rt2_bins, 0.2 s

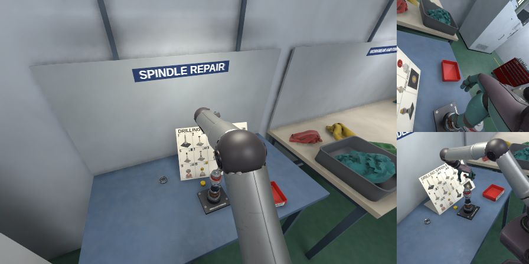R 569 78 228, 1 1 -100, -36 -93 -1, 62, tips 15 8 124, 24 85 125, 7 86 125, -10 40 66, -21 39 59. Base. Camera 30 162 765, 81 7 -58, 8 -100 0

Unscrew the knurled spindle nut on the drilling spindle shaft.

0 109 139 133 128 128 101 90 128 128 128 128 128 128 128 128 128 128 128 128 128 128 128 128 128 128
